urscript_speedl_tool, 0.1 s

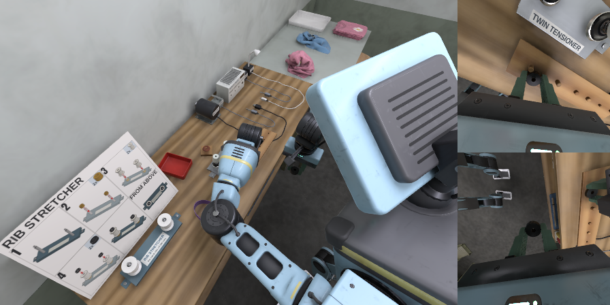R 235 690 446, 0 100 0, -86 0 51, 28. L 73 801 517, 1 100 0, 25 0 97, 28. Base. Camera 827, 0 80 60, 100 0 0

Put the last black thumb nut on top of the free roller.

speedl(in_tool([0.000, 0.000, 0.000, 0.00, 0.00, 0.00]), a=5) # right
rq_move(255) # right
speedl(in_tool([0.006, -0.007, -0.135, 0.00, 0.00, 0.00]), a=5) # left
rq_move(255) # left
set_base([0.000, 0.000, 0.00])
